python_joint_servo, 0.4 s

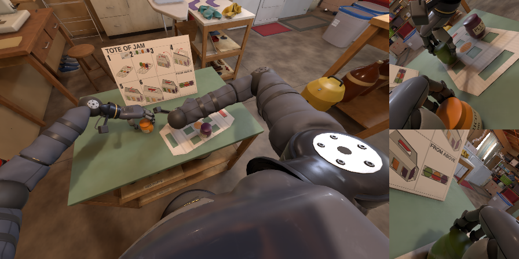R joints 74 36 -103 115 24 -113 126, 512 -218 47, 23 -24 -94, 65 -68 34, 57, tips 15 11 124, 21 82 126, 3 83 125, -13 75 121, -27 77 110. L joints 62 27 -70 77 103 -61 -59, 542 12 42, -1 -17 -98, 7 98 -17, 51, tips 15 -14 124, 21 -81 125, 4 -80 126, -13 -73 122, -27 -75 109. Torso joints 603. Base. Head -28 57. Camera 112 -32 561, 48 -25 -84, -46 -89 0
right.servo_j([1.286, 0.630, -1.802, 2.009, 0.416, -1.964, 2.207])
right.gripper.move(0.057)
right.move_thumb(0.015, 0.011, 0.124)
right.move_index(0.021, 0.082, 0.126)
right.move_middle(0.003, 0.083, 0.125)
right.move_ring(-0.013, 0.075, 0.121)
right.move_little(-0.027, 0.077, 0.110)
left.servo_j([1.075, 0.472, -1.227, 1.353, 1.797, -1.058, -1.023])
left.gripper.move(0.051)
left.move_thumb(0.015, -0.014, 0.124)
left.move_index(0.021, -0.081, 0.125)
left.move_middle(0.004, -0.080, 0.126)
left.move_ring(-0.013, -0.073, 0.122)
left.move_little(-0.027, -0.075, 0.109)
torso.move(0.603)
base.move(0.000, 0.000, 0.000)
head.move(-0.480, 0.996)

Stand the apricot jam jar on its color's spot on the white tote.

right.servo_j([1.286, 0.630, -1.802, 2.008, 0.415, -1.962, 2.206])
right.gripper.move(0.079)
right.move_thumb(0.015, -0.001, 0.124)
right.move_index(0.021, 0.093, 0.126)
right.move_middle(0.003, 0.094, 0.125)
right.move_ring(-0.012, 0.094, 0.121)
right.move_little(-0.027, 0.095, 0.108)
left.servo_j([1.073, 0.472, -1.227, 1.351, 1.798, -1.058, -1.025])
left.gripper.move(0.037)
left.move_thumb(0.017, -0.035, 0.121)
left.move_index(0.021, -0.068, 0.124)
left.move_middle(0.005, -0.071, 0.124)
